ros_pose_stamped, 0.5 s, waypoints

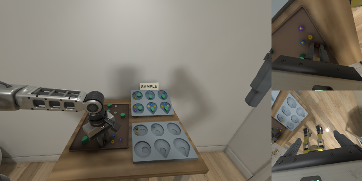R 344 -138 334, 0 0 -100, 0 -100 0, 110. L 314 293 19, 0 0 -100, -96 28 0, 18. Base. Camera 121 40 431, 78 39 -49, 44 -90 0
right_pose: {position: {x: 0.3436, y: -0.1379, z: 0.3337}, orientation: {x: -1.000, y: 0.000, z: 0.000, w: 0.000}}
right_gripper: {position: 0.1100}
left_pose: {position: {x: 0.3144, y: 0.2928, z: 0.0185}, orientation: {x: -0.599, y: 0.801, z: -0.001, w: 0.001}}
left_gripper: {position: 0.0184}
base: {forward: 0.0000, left: 0.0000, turn_left: 0.000}

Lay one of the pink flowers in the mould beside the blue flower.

right_pose: {position: {x: 0.3439, y: -0.1380, z: 0.3337}, orientation: {x: -1.000, y: 0.000, z: 0.000, w: 0.000}}
left_pose: {position: {x: 0.3157, y: 0.2923, z: 0.0300}, orientation: {x: -0.599, y: 0.801, z: -0.001, w: 0.001}}
left_gripper: {position: 0.0130}
